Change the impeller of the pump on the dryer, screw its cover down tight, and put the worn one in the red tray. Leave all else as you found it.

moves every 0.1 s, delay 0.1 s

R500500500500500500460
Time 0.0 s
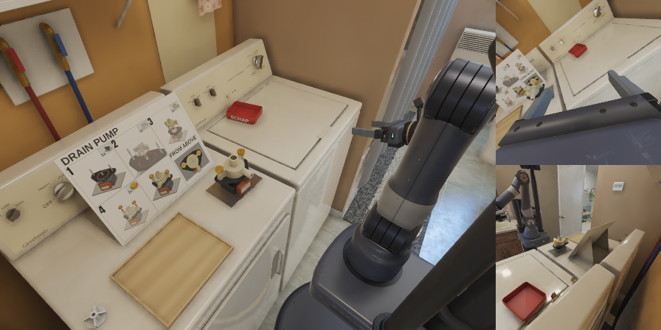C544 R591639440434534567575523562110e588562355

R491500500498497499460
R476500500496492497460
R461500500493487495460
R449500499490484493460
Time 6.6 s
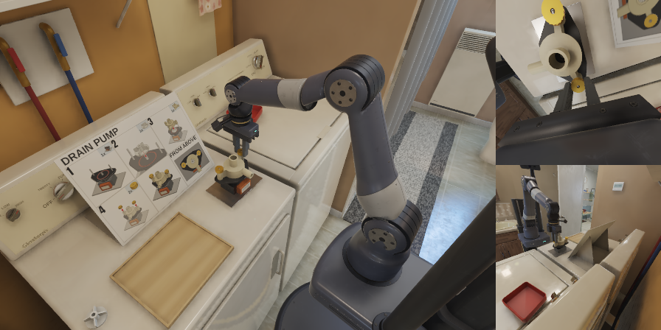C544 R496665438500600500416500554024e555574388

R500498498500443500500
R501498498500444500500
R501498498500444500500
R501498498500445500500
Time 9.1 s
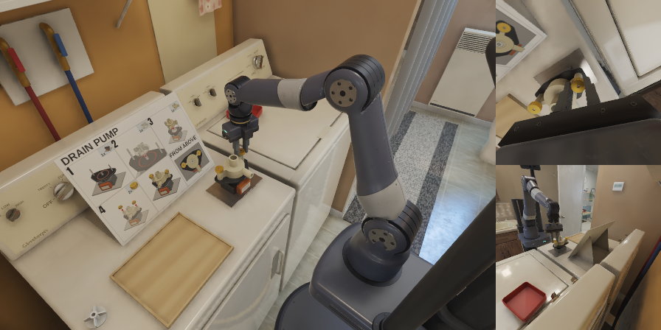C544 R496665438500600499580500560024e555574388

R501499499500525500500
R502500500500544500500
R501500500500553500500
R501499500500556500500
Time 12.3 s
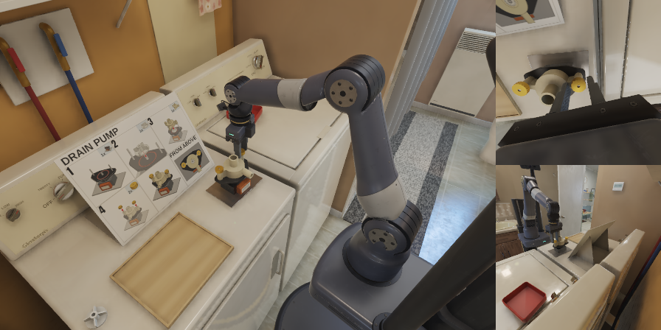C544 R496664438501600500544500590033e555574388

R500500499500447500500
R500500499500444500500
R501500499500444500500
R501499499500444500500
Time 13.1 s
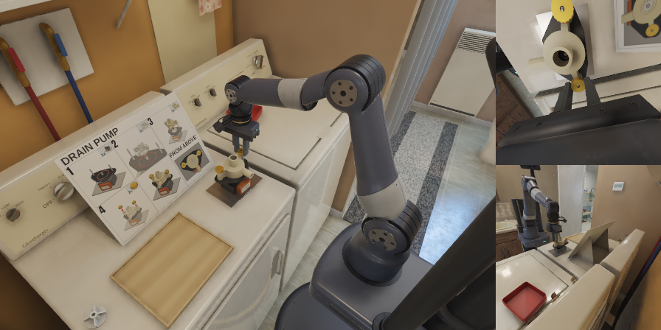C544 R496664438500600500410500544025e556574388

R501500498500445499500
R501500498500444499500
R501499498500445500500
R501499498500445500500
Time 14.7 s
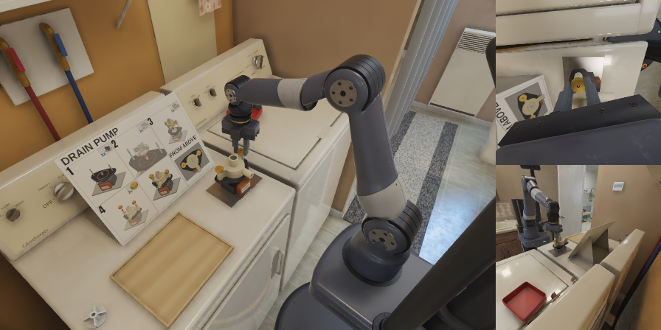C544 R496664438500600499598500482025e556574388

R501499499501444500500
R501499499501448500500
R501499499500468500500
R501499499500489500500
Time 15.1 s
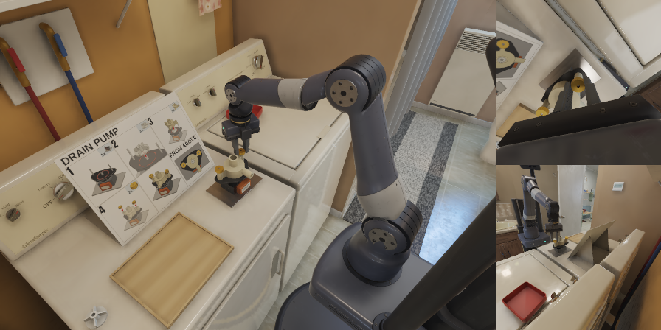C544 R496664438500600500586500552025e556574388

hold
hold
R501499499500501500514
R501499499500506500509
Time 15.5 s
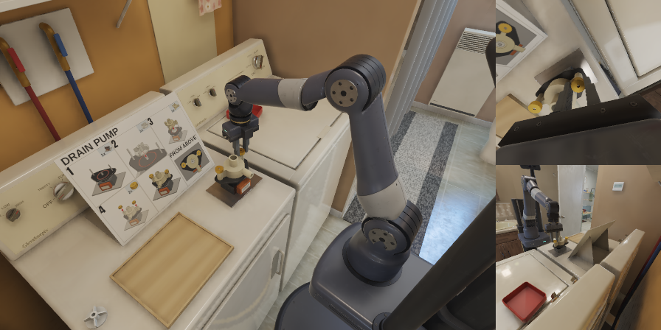C544 R496664438500600500580500560025e556574387

R501499500500525500500
R501500500500544500500
R501500500500553500500
R501500500500556500500
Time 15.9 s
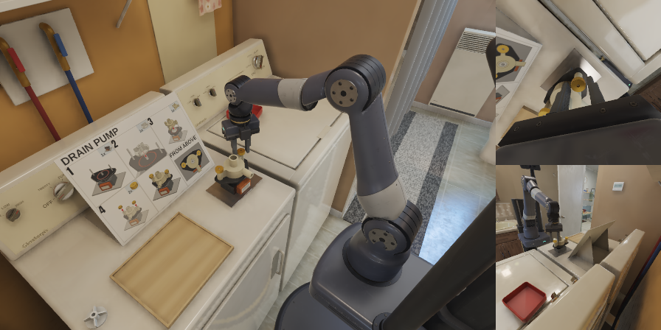C544 R496664438500600500596500529034e556574387

R501499500500556500500
R501499500500556500500
R501499500500555501500
R501500500500555501500
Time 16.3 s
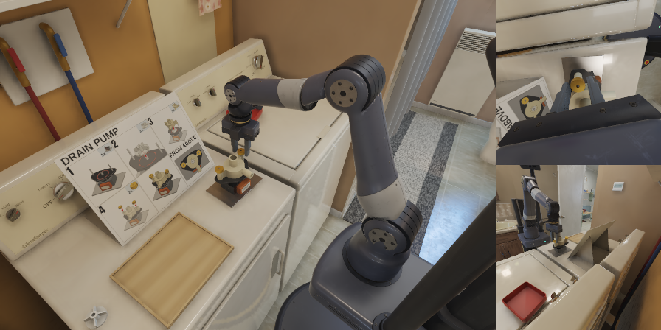C544 R496664438501600500585500448034e556574388

R501499499499555500500
R501499499499556500500
R501500500500555500500
R501500500500555500500
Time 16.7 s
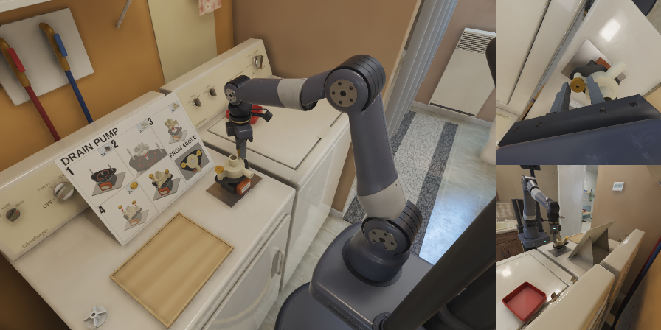C544 R496664437500600499520499402034e556574388

R501499500500555500500
R501499500500556501500
R501499500500555501500
R501499499500555500500
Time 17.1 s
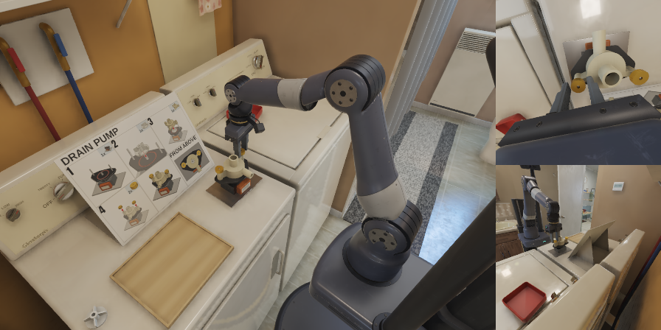C544 R496664438500600500433500426034e556574388

R501499500500555500500
R501500500500555500500
R501500500500556501500
R501500499500555501500
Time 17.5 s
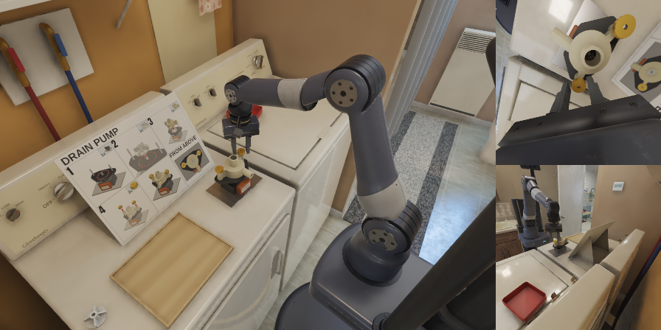C544 R496664438501600500400501500034e556574388

R501499500500555501500
R500499500500554500500
R501499500499555500500
R501500499500555501500
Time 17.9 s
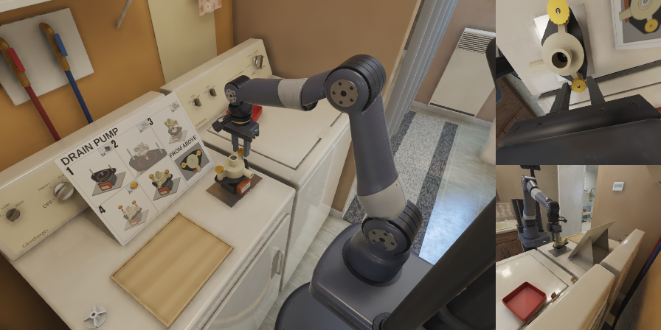C544 R496664438500600500425500566034e556574388

R501499500500555500500
R501499500500555500500
R501500500500556500500
R501499499500552501487
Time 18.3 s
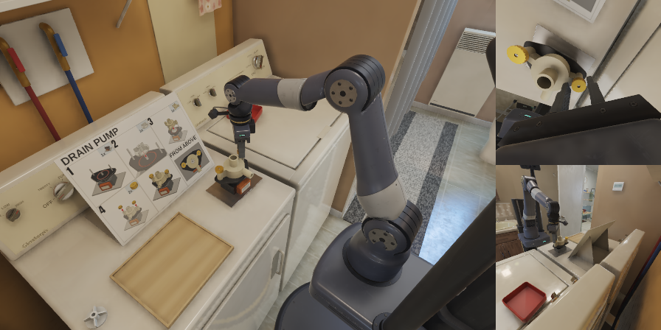C544 R496664438501600500509500600034e556574388

R501499499500532501500
R501499500500508500500
R501500499500479500500
R501500499500456500500
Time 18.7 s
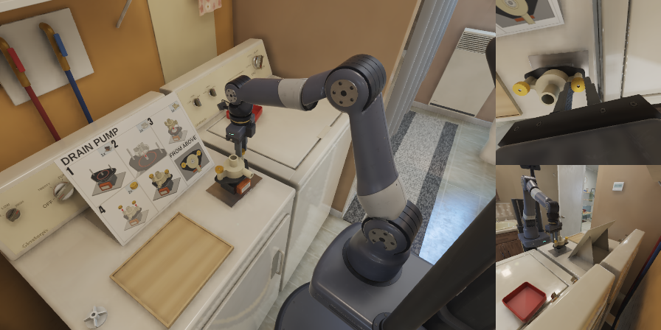C544 R496664438500600500541500591025e556574388

R501500499500446500500
R501499499500444500500
R501500499500443500500
R501500499500443500500
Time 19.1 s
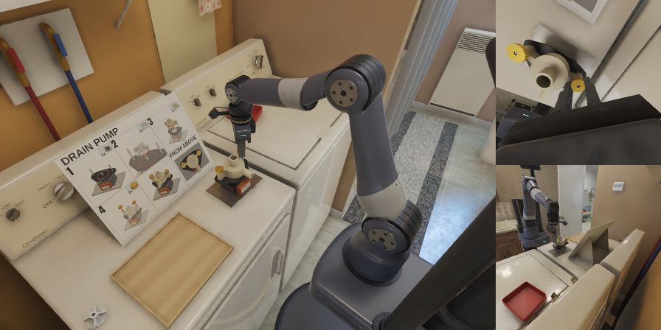C544 R496664438500600500474500597025e556574388

R501500499501444500500
R501499498501445500500
R501499498500444499500
R501499498500443499500
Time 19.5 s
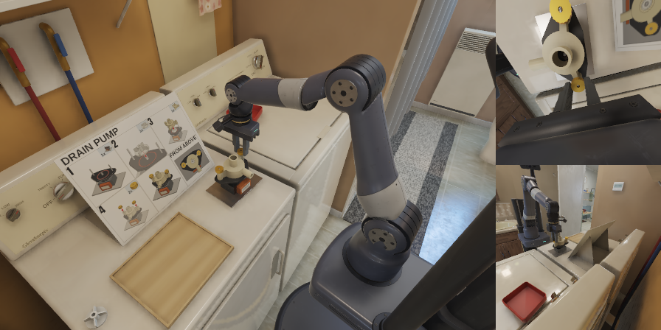C544 R496664438500600500411500546025e556574388

R501499498500443500500
R501499498500443500500
R501500498500444500500
R501500498500444499500
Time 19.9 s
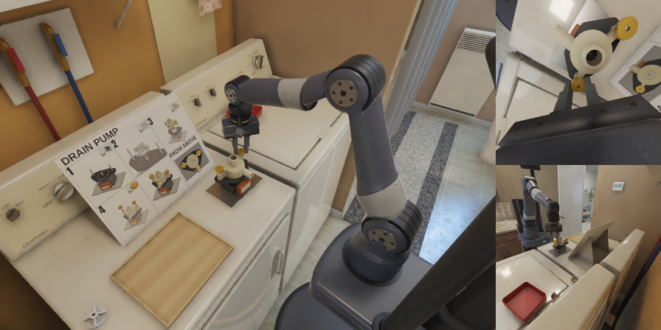C544 R495664438500600500407500464025e556574388

R502500498500444499500
R502499498500444499500
R502499498500444499500
R502499498500444499500
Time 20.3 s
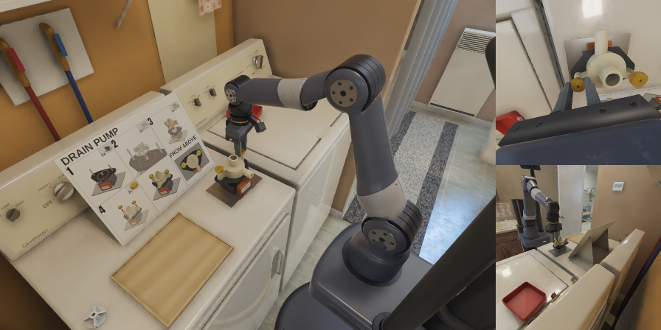C544 R495664438500600500463500407025e556574388

R502499499500443499500
R502499499500443500500
R502499499500443500500
R502499499500445500500
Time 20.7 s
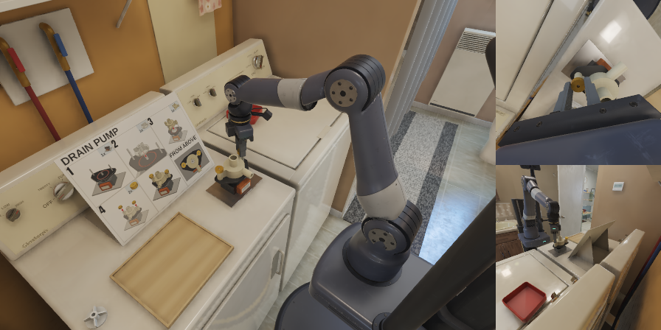C544 R495664438500600500544500410025e556574388

R502499499500445500500
R502499499501444500500
R501499499501444500500
R501499499501444500500
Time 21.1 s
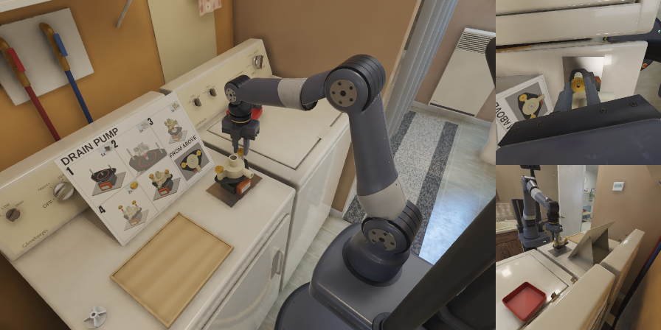C544 R496664438500600500598500482025e556574388

R501499499500444500500
R501499499500448499500
R501499499500468500500
R501499499500488500500
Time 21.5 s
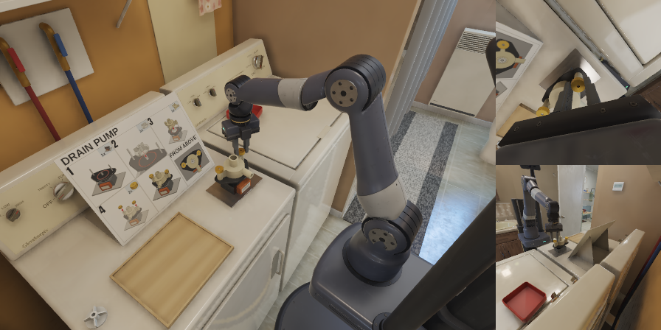C544 R496664438500600500586500551025e556574388

hold
hold
R501499499500501500515
R501499499500506500509
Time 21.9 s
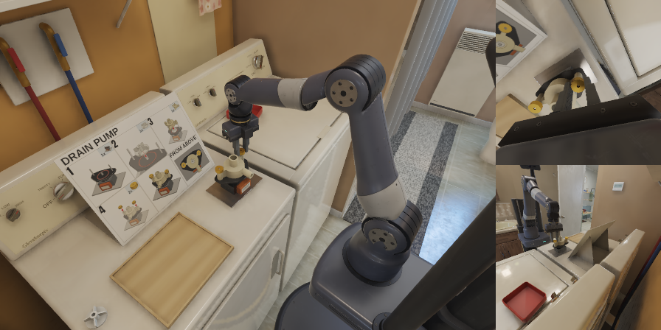C544 R496664438500600500580500560025e556574388

R501499499500525500500
R501500500500544500500
R501500500500553500500
R501500500500556500500
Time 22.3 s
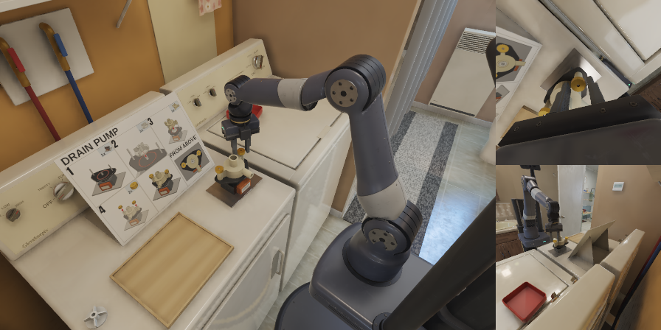C544 R496664437500600500596500529034e556574387

R501499500500555501500
R501499500500556501500
R501499500500556500500
R501499500500555500500
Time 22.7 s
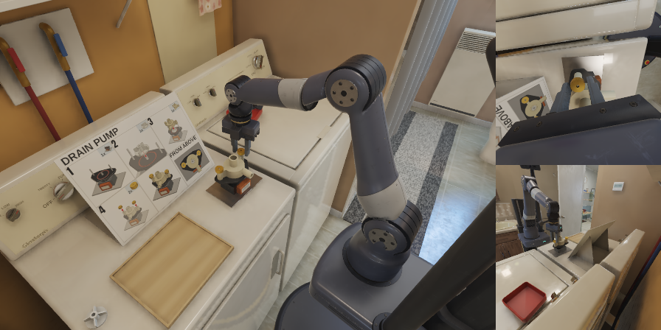C544 R496664437500600500579500439034e556574387

R501500500500555500500
R501500500499555500500
R501499500499555501500
R501499500500555501500
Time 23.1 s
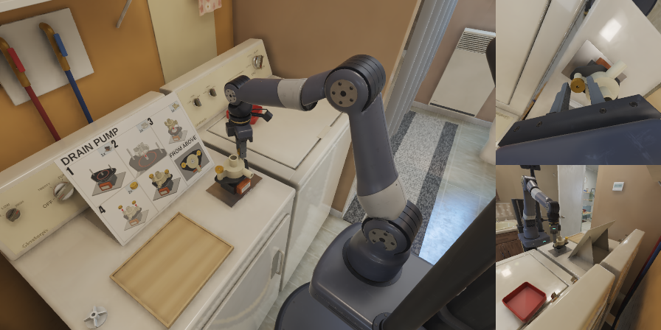C544 R496664438501600500519500402034e556574388

R501499499500554500500
R501500499500556500500
R501500500500555500500
R501499500500555500500
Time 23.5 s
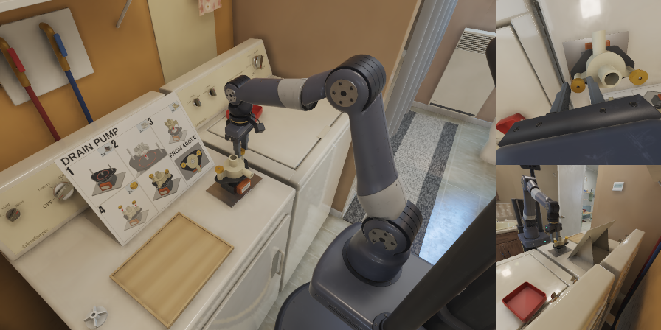C544 R496664437500600500440500420034e556574387

R501499500500555500500
R501499500500555501500
R501499500500556501500
R501499500500555501500
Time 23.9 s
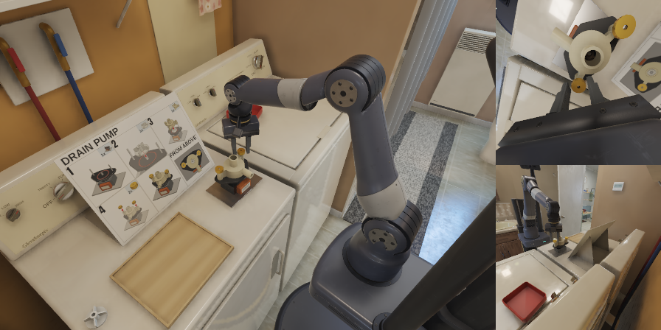C544 R496664438500600500401500490034e556574387

R500500499500556500500
R501500499499555500500
R501499500500554501500
R501499500500556501500
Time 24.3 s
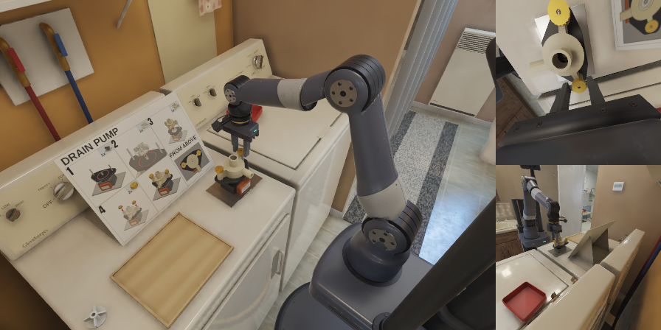C544 R496664437501600500425501566034e556574388

R501499500500555500500
R501500500500556500500
R501500500500556500500
R501499499500551500487
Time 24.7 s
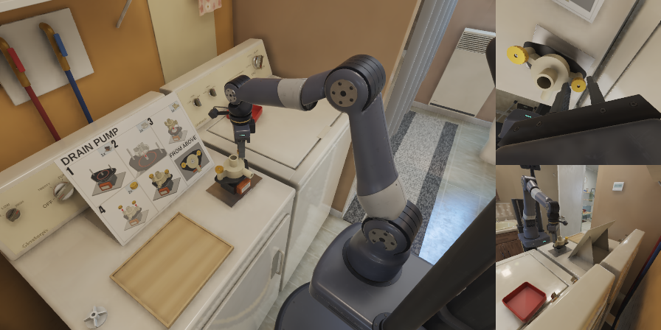C544 R496664438500600500509500600034e556574388

R501499500500532500500
R501499500500508501500
R501499499500479500500
R501499499500456500500
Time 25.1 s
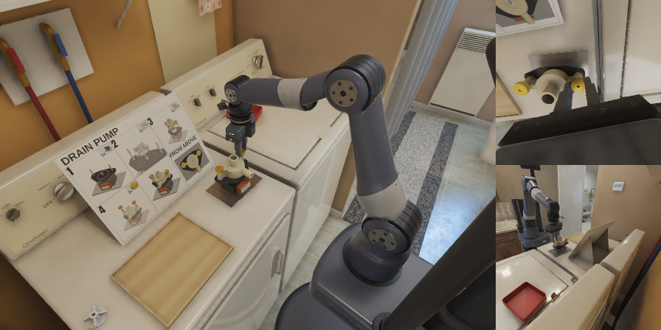C544 R496664438500600500544500590025e556574388

R501499499500447500500
R501499499500444500500
R501499499500445500500
R501499499500444500500
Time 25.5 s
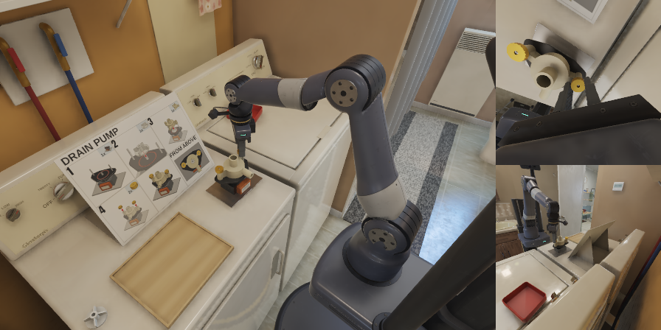C544 R496664438500600500474500596025e556574388

R501499499500443500500
R501499498500444500500
R501499498500445500500
R501499498500444500500
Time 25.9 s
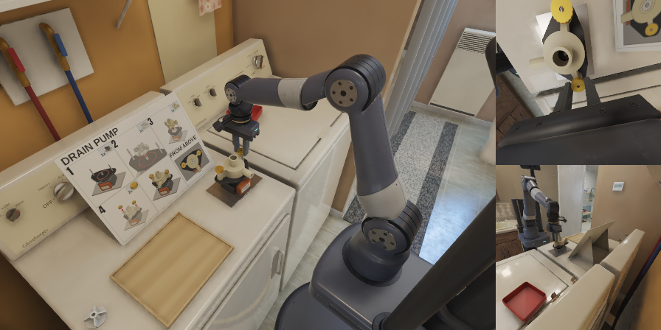C544 R496664438500600500411500545025e556574388

R501499498500445500500
R501499498500444500500
R501498498500445499500
R502498498500444499500
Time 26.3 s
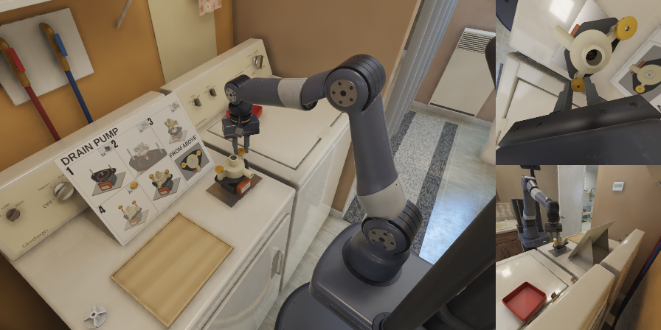C544 R495664438500600500406500465025e556574388

R502498498500445500500
R502498498500445500500
R502498498500444499500
R502498499500444499500
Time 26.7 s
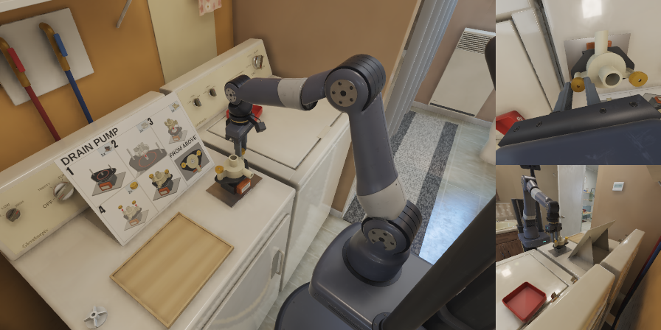C544 R495664438500600500463500407025e556574387

R502498499500445500500
R502498499500444500500
R502498499501445500500
R502498499501444500500
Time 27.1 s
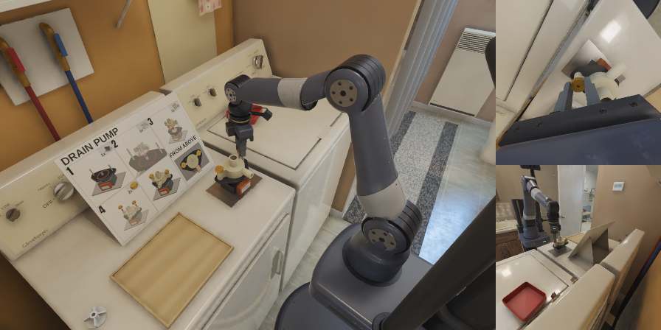C544 R495664438500600499553500415025e556574388

R502498499500444499500
R502498499500445499500
R502498499501444500500
R501498499500445500500
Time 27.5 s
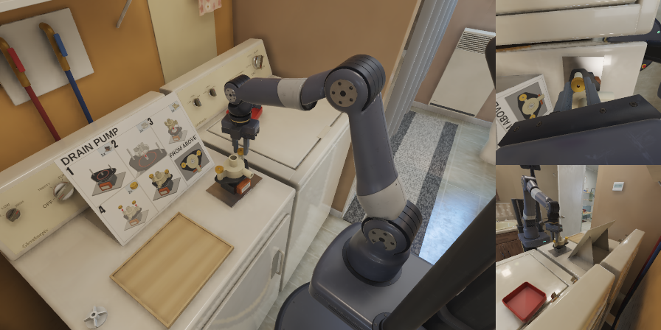C544 R496664438500600499596500473025e556574388

R501498499500445500500
R501498499500449500500
R501498500500468500500
R501498499500488500500
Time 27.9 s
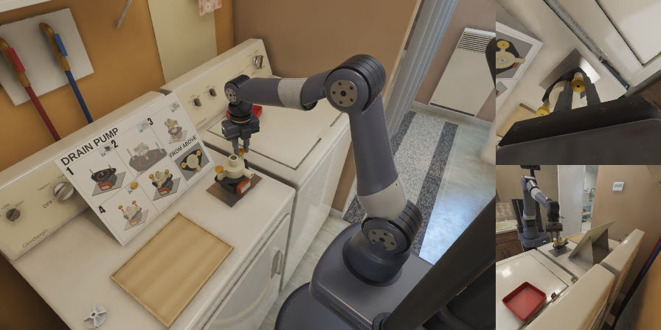C544 R496664438500600500586500550025e556574388

hold
hold
R501499500
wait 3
R501499499500501500515
R501498499500505500509
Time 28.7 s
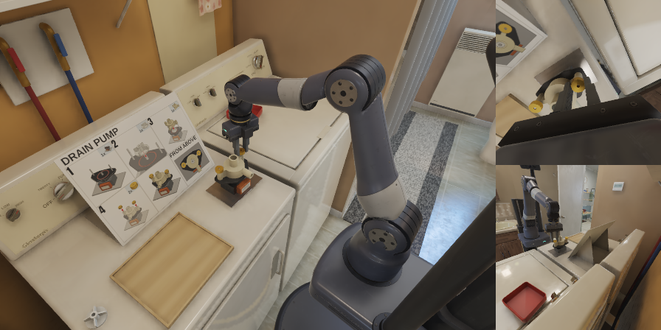C544 R496664438500600500581500559025e556574388

R501498499500523500500
R501499500500542500500
R501500500500550500500
R501500500500552500500
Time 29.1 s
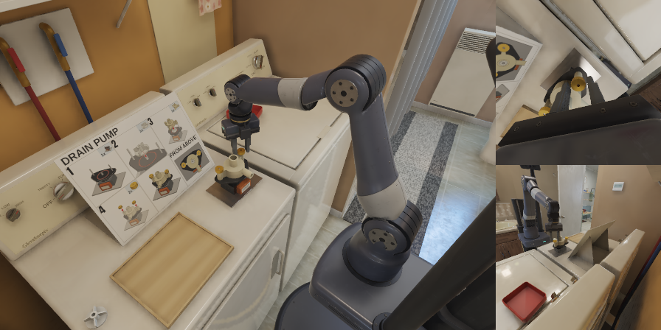C544 R496663437500600500595500530034e556574387

R501500500500552500500
R501500500500552500500
R501500500500552500500
R501499500500552501500
